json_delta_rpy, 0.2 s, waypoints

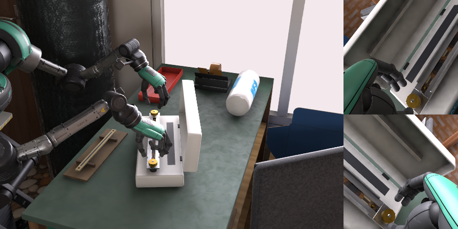R 650 -92 119, -1 0 -100, 95 32 -1, 37, tips 15 21 125, 23 73 126, 6 73 126, -10 40 66, -22 39 60. L 599 214 119, -1 -1 -100, -96 30 1, 36, tips 15 -22 124, 24 -73 125, 6 -73 125, -10 -40 66, -22 -39 59. Base. Camera 854 -1092 847, -12 85 -50, 99 14 -1

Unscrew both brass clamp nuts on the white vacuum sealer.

{"right": {"position": {"x": 1.1, "y": -1.3, "z": -21.3}, "rotation": {"roll": 0.0, "pitch": -0.1, "yaw": 0.0}, "grip": 0.38, "thumb": {"thumb_x": 0.1, "thumb_y": 0.1, "thumb_z": 0.1}, "index": {"index_x": 0.0, "index_y": 0.0, "index_z": 0.3}, "middle": {"middle_x": 0.0, "middle_y": -0.1, "middle_z": 0.0}, "little": {"little_x": 0.0, "little_y": 0.0, "little_z": -1.0}}, "left": {"position": {"x": 0.2, "y": 1.3, "z": -20.6}, "thumb": {"thumb_x": 0.0, "thumb_y": -1.6, "thumb_z": -0.2}, "index": {"index_x": 0.0, "index_y": 1.1, "index_z": -0.4}, "middle": {"middle_x": 0.0, "middle_y": 1.2, "middle_z": -0.5}, "ring": {"ring_x": 0.4, "ring_y": -0.1, "ring_z": -0.3}, "little": {"little_x": 0.3, "little_y": -0.1, "little_z": -0.2}}, "base": {"forward": 0.0, "left": 0.1, "turn_left": 0.0}}
